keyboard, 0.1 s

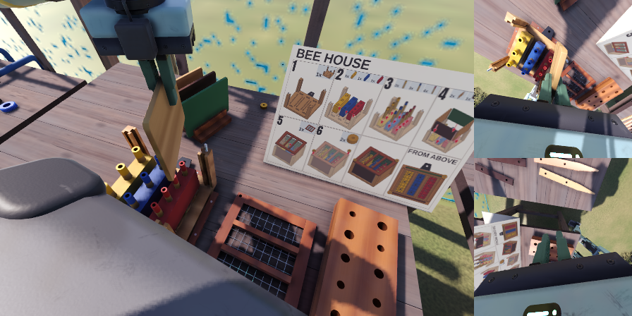R 473 177 27, 0 100 0, 3 0 -100, 14. L -110 194 278, 0 100 -1, 100 0 4, 7. Base. Head 29 52. Camera 479, 0 78 62, 100 0 0

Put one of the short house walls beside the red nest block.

L> d3 s7 e4 x7
